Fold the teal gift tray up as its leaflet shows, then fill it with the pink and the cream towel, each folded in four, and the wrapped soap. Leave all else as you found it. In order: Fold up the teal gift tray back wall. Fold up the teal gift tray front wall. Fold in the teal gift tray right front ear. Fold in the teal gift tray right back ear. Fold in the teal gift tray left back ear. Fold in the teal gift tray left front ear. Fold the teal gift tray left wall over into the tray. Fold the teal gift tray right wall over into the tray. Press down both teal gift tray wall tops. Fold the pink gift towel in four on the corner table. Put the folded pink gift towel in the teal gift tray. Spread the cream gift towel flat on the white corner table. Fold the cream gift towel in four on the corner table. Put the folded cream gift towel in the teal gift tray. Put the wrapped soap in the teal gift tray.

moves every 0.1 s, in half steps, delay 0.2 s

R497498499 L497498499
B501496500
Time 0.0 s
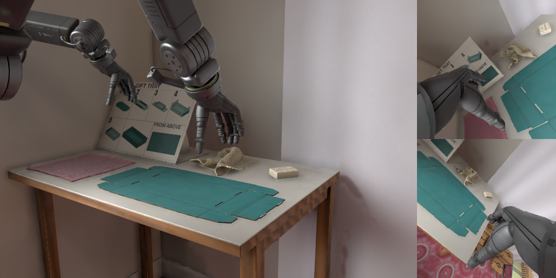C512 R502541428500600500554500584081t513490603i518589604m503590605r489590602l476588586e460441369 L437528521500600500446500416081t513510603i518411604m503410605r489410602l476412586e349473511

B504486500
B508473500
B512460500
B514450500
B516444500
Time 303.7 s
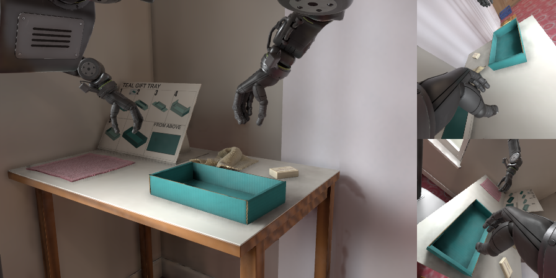C512 R523534457500600500422500563032t512517604i517562605m503562606r489562602l477563591e534474373 L436552526500600500400500506040t512487604i518434605m503434605r489434602l477432591e345481522

L458536528500456500500t500502500l500499500
L457536526502456499500l500499500
L457536526503456501500i500499500m500499500r500499500l500499500
L457534526502454499500l500499500
L457532526500454500500i500499500l500499500
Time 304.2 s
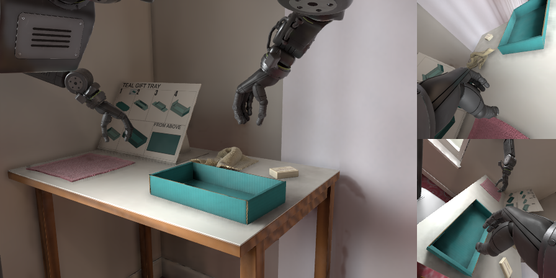C512 R523534457500600500422500563032t512517604i517562605m503562606r489562602l477563591e534474373 L428559532500600500403500476044t512489604i518433605m503433605r489432602l477431591e338484518

L457530526500454500500
L457528526500454500500t501501500i500499500m500499500r500499500l500499500
L458528523501456502500
L461528521500456500500
L466532517500456500500t500501500
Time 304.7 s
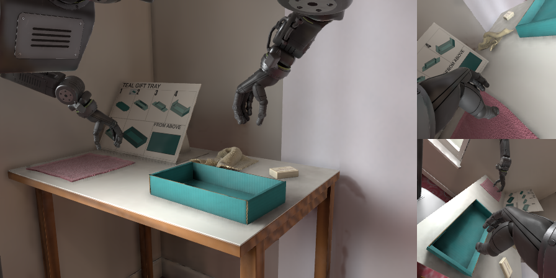C512 R523534457500600500422500563032t512517604i517562605m503562606r489562602l477563591e534474373 L420565537500600500414500449045t512490604i518432605m503432605r489431602l477429592e333488514

L472536515502456499500i500499500r501499500l500499500e503524492
L479538512502458499500
L485540506502464499500r500499500
L493542503500474500500
R499498498 L496542500
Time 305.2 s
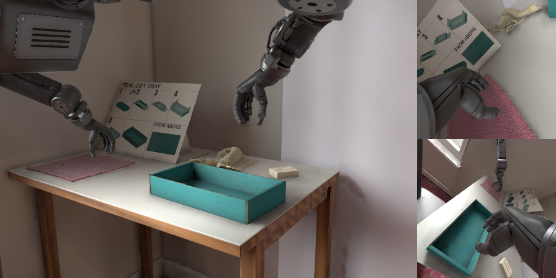C512 R523534457500600500422500563032t512517604i517562605m503562606r489562602l477563591e534474373 L414572541500600500435500424047t513491604i518430605m503431605r490430602l476428591e332493511

L497536499
L497526499
L499516498
hold
hold
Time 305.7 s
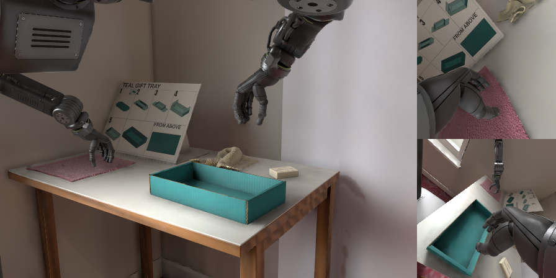C512 R523534457500600500422500563032t512517604i517562605m503562606r489562602l477563591e534474373 L413580541500600500442500419047t513491604i518430605m503431605r489430602l476428591e334498510

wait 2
L497502499
L500506500
L499510498
L499512498
L499514498
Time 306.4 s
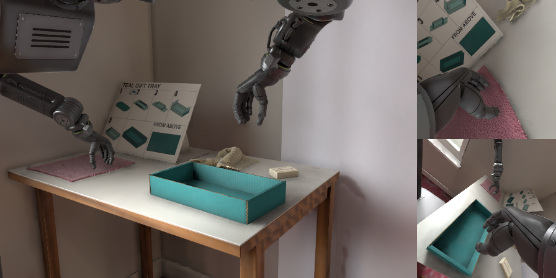C512 R523534457500600500422500563032t512517604i517562605m503562606r489562602l477563591e534474373 L413581542500600500442500419047t513491604i518430605m503431605r489430602l476428591e335499510

L499514498
L497514499
L497510499
hold
Lm500499500
